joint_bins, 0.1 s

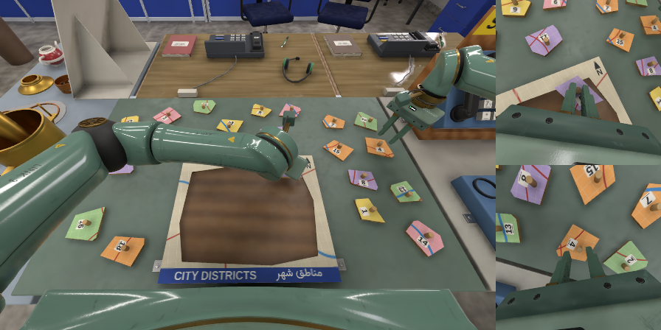R joints 94 52 -100 60 -105 95 -144, 556 -433 54, -9 15 -99, 86 51 0, 29. L joints 78 7 -91 107 64 -94 -84, 448 -105 71, 47 -32 -82, -57 -82 0, 11. Torso joints 278. Base. Head 0 57. Camera 161 -1 500, 54 0 -84, 0 -100 0

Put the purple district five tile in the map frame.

128 128 128 128 128 128 128 67 126 127 126 125 125 136 118 0 128 128 128 128 128 128
